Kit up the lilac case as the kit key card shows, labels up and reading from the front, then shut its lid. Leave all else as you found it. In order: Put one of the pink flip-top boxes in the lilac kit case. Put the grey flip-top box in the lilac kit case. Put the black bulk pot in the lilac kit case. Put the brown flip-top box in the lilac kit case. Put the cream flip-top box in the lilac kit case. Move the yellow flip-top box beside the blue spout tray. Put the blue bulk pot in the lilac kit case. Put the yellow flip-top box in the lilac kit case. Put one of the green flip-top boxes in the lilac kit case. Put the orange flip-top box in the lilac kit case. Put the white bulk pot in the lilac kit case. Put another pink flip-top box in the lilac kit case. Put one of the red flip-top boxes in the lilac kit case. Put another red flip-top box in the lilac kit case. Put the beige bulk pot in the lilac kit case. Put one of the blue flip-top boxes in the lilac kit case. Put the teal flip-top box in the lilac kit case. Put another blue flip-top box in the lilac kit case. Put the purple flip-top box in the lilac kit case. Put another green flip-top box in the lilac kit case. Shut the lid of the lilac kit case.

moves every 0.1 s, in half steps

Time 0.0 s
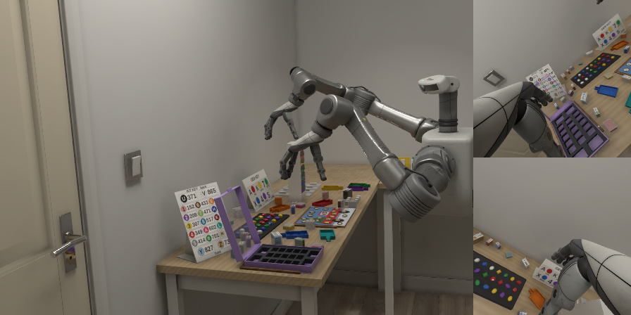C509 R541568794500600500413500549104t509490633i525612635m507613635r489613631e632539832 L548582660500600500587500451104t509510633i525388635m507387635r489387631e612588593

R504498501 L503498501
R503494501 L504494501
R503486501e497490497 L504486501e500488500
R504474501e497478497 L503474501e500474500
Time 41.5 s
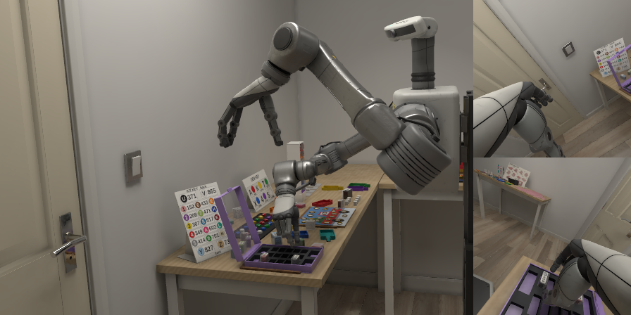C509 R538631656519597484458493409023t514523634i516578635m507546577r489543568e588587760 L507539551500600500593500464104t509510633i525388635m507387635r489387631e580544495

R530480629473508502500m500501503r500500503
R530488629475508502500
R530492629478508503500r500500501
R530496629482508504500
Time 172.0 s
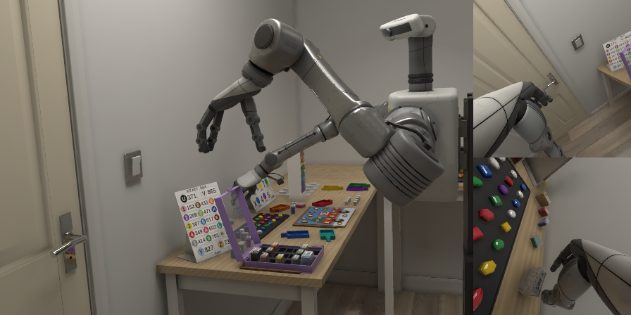C509 R495635802466582546418497443025t514522634i516580635m507546580r489543571e604552766 L497538531500600500593500463104t509510633i525388635m507387635r489387631e569544473

R500504500500498500500t499491500i500509500
R500504500500498500500t498489500i500511500
R500504500500498500500
R501504502
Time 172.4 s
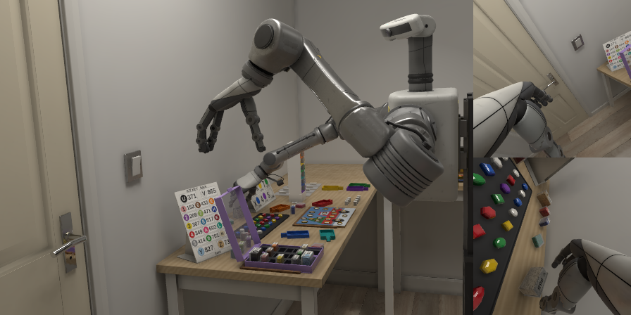C509 R495636802465582545418497442042t512511634i516591635m507547580r489543571e604555765 L497538531500600500593500463104t509510633i525388635m507387635r489387631e569544473

R502508499500498500500
R504514499t500499500
R502518499
R502520499
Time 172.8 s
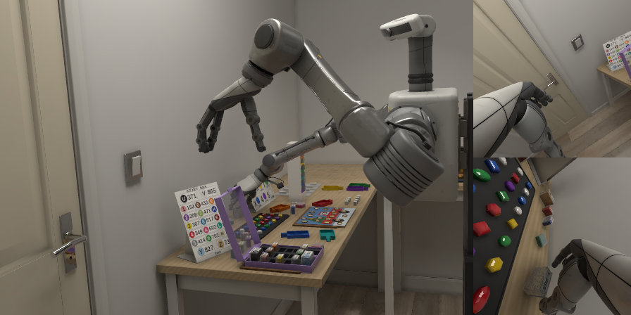C509 R494640802465582545419497441044t512509634i516592635m507547580r489543571e604559764 L497538531500600500593500463104t509510633i525388635m507387635r489387631e569544473

R502516499
R502510499
R502504499
hold
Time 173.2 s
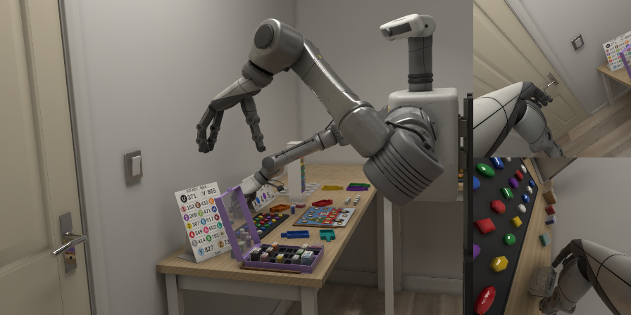C509 R495643802465582545419497441044t512509634i516592635m507547580r489543571e603561763 L497538531500600500593500463104t509510633i525388635m507387635r489387631e569544473

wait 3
R501496497
hold
R503496497
hold
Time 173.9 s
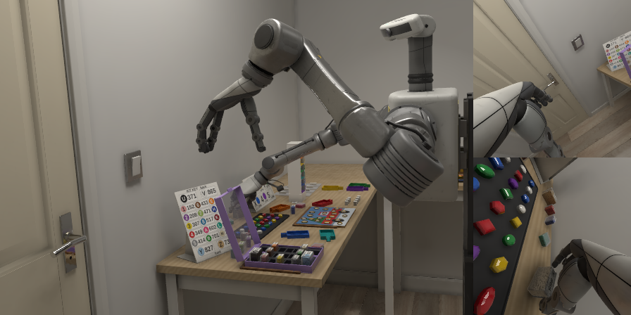C509 R495642802465582545419497442044t512509634i516592635m507547580r489543571e603561764 L497538531500600500593500463104t509510633i525388635m507387635r489387631e569544473

hold
hold
Rt500501500i500495500
Rt501505500i500494500
Rt501508500
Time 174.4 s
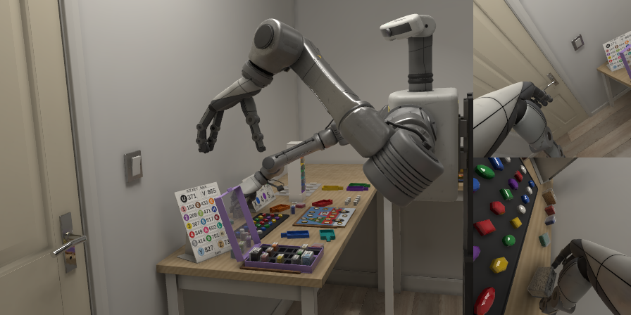C509 R495642802465582545419497442039t512512634i516587635m507547580r489543571e603561764 L497538531500600500593500463104t509510633i525388635m507387635r489387631e569544473

Rt501509500i500495500
Rt499499500
Rt500502500i501492500m500500499r500500498
Rt500507499i501488499m500500496r500500497
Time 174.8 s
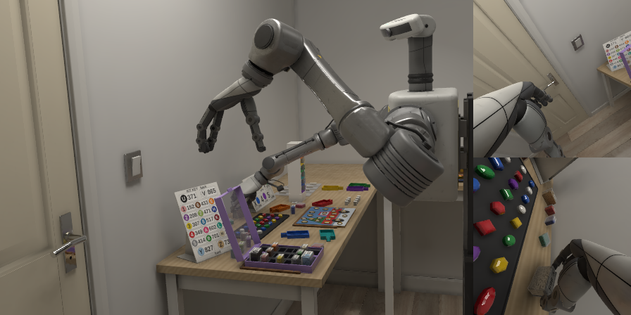C509 R495642802465582545419497442034t513514634i517582635m507547579r489543570e603561764 L497538531500600500593500463104t509510633i525388635m507387635r489387631e569544473

Rt500511499i501488499r500500497
R502494499t501513498i501488498m500500496r500500497
R502484499t501514498i501487498m500500497r500500497
R502474499t501514498m500500497r500500497
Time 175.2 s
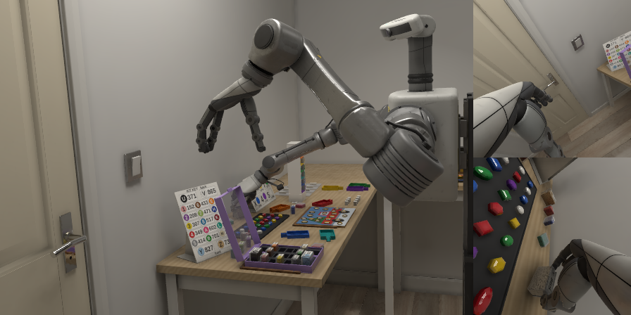C509 R494640802465582545419497442032t513516634i517581635m507547574r489543566e603560764 L497538531500600500593500463104t509510633i525388635m507387635r489387631e569544473

R504464499t501513499m500500497r500500497
R504468499t501513499m500500497r500501497e499472504
Rt501513499m500500497r500501497
Rt501513498m500500497r500501497
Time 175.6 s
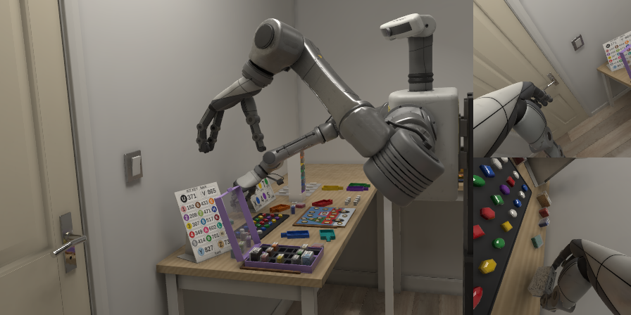C509 R495636801465582545419497442033t513515634i516581635m507547571r489544563e604555765 L497538531500600500593500463104t509510633i525388635m507387635r489387631e569544473

Rt501513498m500501498
Rt501512499i501488498m500501498r500501498
R511486490497498499500t501515498i501485497m500501499
R525468473494496494500t501516498i501484497m500501499r499502499
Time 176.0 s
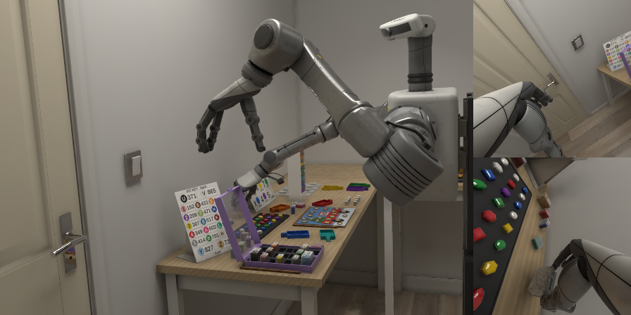C509 R495635801465583544419497441033t513515634i516581635m507548568r489545561e605554766 L497538531500600500593500463104t509510633i525388635m507387635r489387631e569544473

R539456447488494489500t501517498
R553458419484490484500t501517498
R559466398483486480500t501517498
R558470388484486482500t501516498e533446510 Le496496501
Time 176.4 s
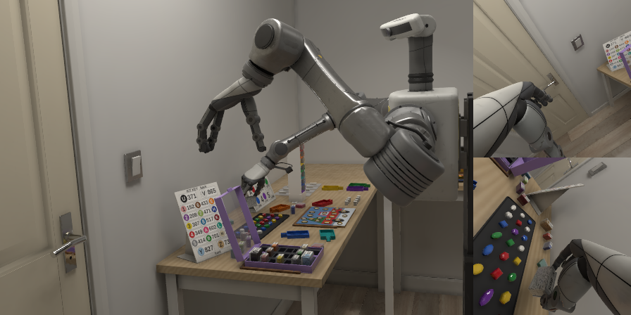C509 R505627785471590534423499436033t513515634i516581635m507548568r488547560e614541769 L497538531500600500593500463104t509510633i525388635m507387635r489387631e569544473

R554474383484486484500t501516498e529448505
R549478379487484487500t501516498e518458503
R543482374491484490500t500517498e515470501
R538482372494484496500t500517498
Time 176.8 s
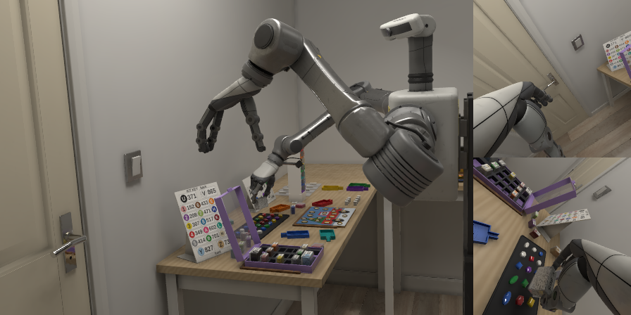C509 R516623757476594523431501427033t513515634i516581635m507548568r488547560e619531770 L497538531500600500593500463104t509510633i525388635m507387635r489387631e568544473

R535486369496484499500t500516498
R528488369497484505500t500516498
R524492368501482508500t500516498
R517496366502482512500t500516498
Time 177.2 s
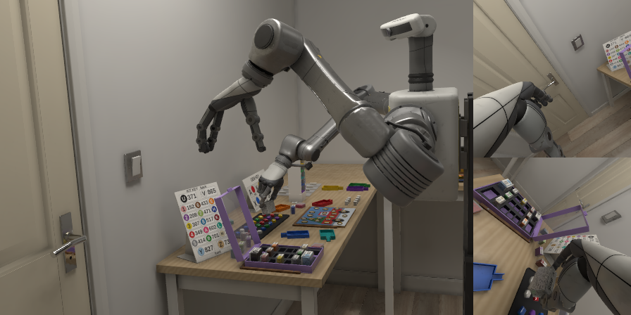C509 R521620732472594521439499421033t513515634i516581635m507548568r488547560e623535771 L497538531500600500593500463104t509510633i525388635m507387635r489387631e568544473

R511498366504484518500t500516498
R507502367504484524500t500516498
R502508371505484528500t500516498
R496514373506482532500t500516498
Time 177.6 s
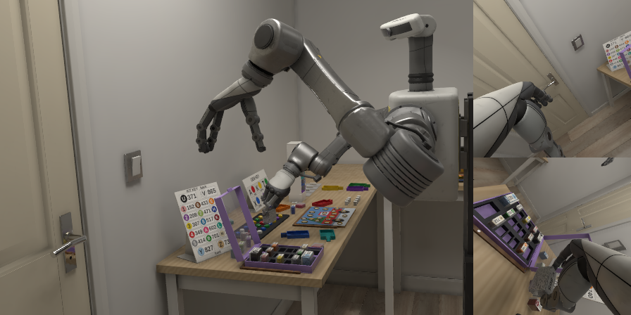C509 R521621701453586520451494413033t513515634i516581635m507548568r488547560e620556770 L497538531500600500593500463104t509510633i525388635m507387635r489387631e568544473

R489520384507484534500t500516498
R486526399506486532500t500516498
R486532427504490526500t500516498
R491538454502494518500t500516498
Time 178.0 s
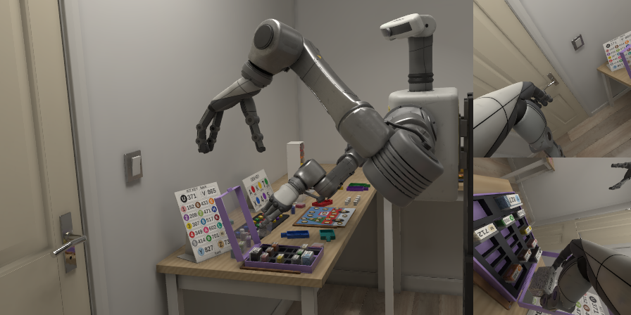C509 R517627681435574519461489409033t513515634i516581635m507548568r488547560e616581761 L497538531500600500593500463104t509510633i525388635m507387635r489387631e568544473

R497532478501496510500t500516498
Rt500516498
R502504499499500503500t500516498
R503500501499500503500t499516498
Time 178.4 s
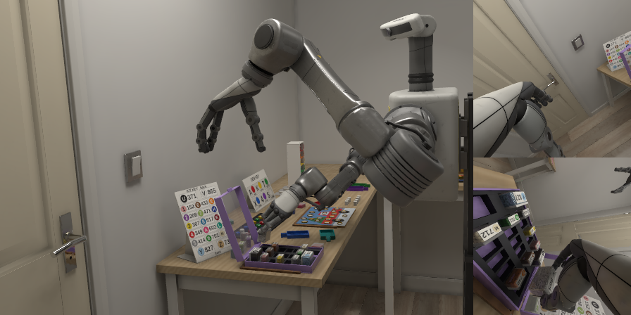C509 R516630679432571518462487408033t513515634i516581635m507548568r488547560e617588757 L497538531500600500593500463104t509510633i525388635m507387635r489387631e568544473

R503498501t499516498
Rt499516498
Rt499516498
Rt499516498
R503500503t499516498
Rt499516498
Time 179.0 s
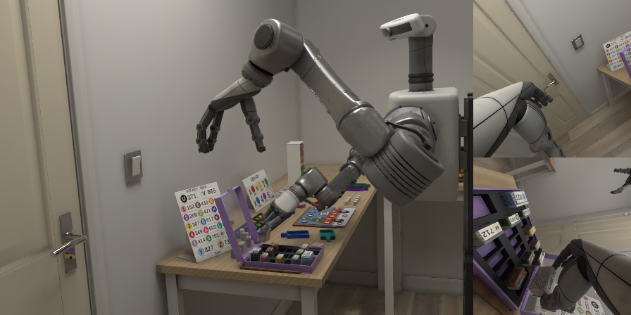C509 R516630679432571518462487408033t513515634i516581635m507548568r488547560e618589757 L497538531500600500593500463104t509510633i525388635m507387635r489387631e568544473

Rt499516498
Rt499516498
Rt499516498
R501500502t499516498
R501510504t499516498
R503522503502500499500t499516498
R504526501t499516498
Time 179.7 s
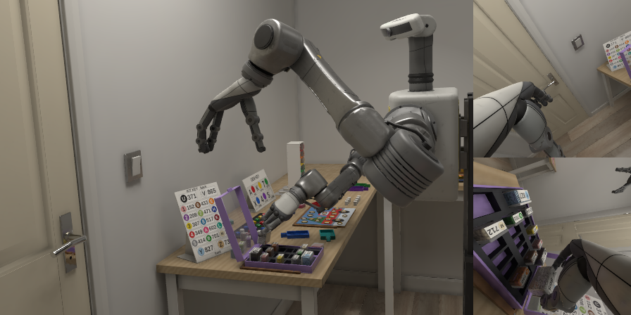C509 R516633680432571518462488408033t513515634i516581635m507548568r488547560e618590757 L497538531500600500593500463104t509510633i525388635m507387635r489387631e568544473

R503522501t499516498
R500516500t499516498
R500512500t499516497i503484497
R503508501t499516497
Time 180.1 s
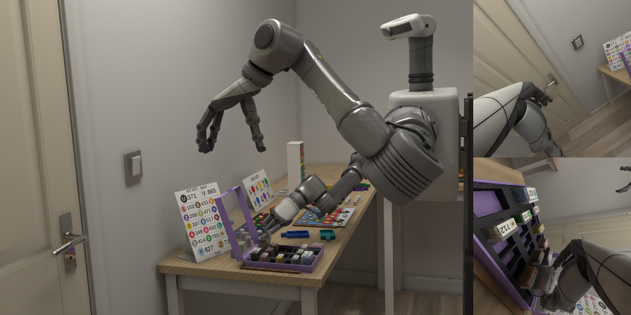C509 R516637680432571519462488408033t513515634i516581635m507548568r488547560e619593755 L497538531500600500593500463104t509510633i525388635m507387635r489387631e568544473

R505506503t498516498
R508502504t498516498
R510502505t498516498
R508502504499500498500t498516498
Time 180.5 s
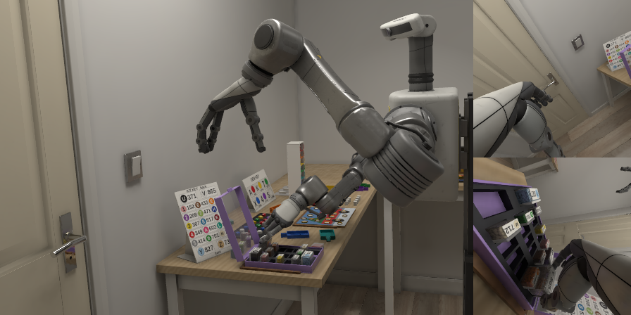C509 R517638680432571518462488408033t513516634i517582635m507548568r488547560e620593755 L497538531500600500593500463104t509510633i525388635m507387635r489387631e568544473

R501506504502500493500t498515498
R497508503501500485500t498515498
R492512501503500478500t498514498
R490512501503500478500t498514498
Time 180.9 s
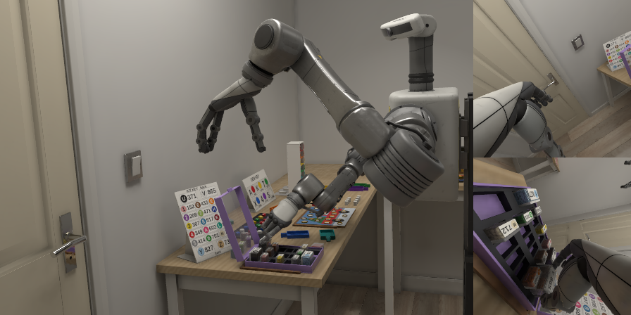C509 R516639680439577519462493408033t513517634i517582635m507548568r488547560e614588756 L497538531500600500593500463104t509510633i525388635m507387635r489387631e568544473

R492512501504500480500t498514498
R496506501502500487500t498514498
Rt498514498
Rt499515498
